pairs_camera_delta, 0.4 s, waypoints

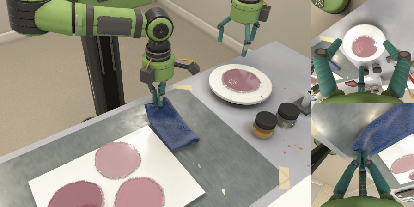R 10 -9 818, 2 76 64, 46 56 -68, 7. L 255 -178 884, 0 74 68, 84 -37 40, 102. Camera 1451, 0 -74 -68

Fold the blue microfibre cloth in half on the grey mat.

R: position x=+2 y=-2 z=-7 rotation rx=+1.1 ry=-0.1 rz=+0.3 grip=-1 | L: position x=+0 y=+0 z=+0
